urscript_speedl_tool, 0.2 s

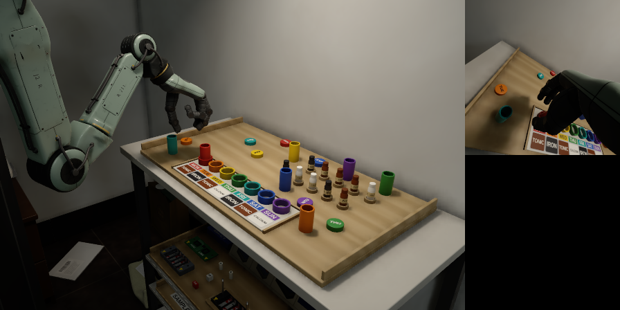R -128 406 1065, 1 100 0, 89 -1 45, 42, tips 19 25 148, 31 86 150, 8 87 149, -13 49 79. Base. Camera 528, 0 43 91, 100 0 0

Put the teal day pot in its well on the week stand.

speedl(in_tool([0.184, -0.088, 0.029, 0.01, 0.02, -0.06]), a=5)
rq_move(161)
set_thumb([0.000, 0.000, 0.000])
set_index([0.000, 0.000, 0.000])
set_middle([0.000, 0.000, 0.000])
set_ring([0.000, 0.000, 0.000])
set_base([0.000, 0.000, 0.00])
